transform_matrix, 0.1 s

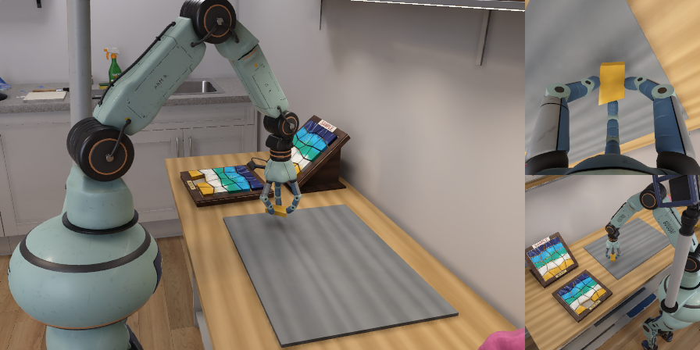R 454 145 63, 1 1 -100, 94 34 1, 39, tips 0 -28 147, 22 14 146, -23 14 146. Base. Camera 49 -1074 654, 26 90 -36, 96 -27 1
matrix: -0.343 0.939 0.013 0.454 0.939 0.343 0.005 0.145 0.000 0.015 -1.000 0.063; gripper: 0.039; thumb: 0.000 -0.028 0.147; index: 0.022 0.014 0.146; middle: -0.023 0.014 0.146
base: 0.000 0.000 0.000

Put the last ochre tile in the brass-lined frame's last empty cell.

matrix: -0.523 0.852 0.029 0.436 0.852 0.523 0.017 0.177 0.000 0.034 -0.999 0.074; gripper: 0.024; thumb: 0.000 -0.022 0.145; index: 0.017 0.009 0.144; middle: -0.019 0.010 0.144
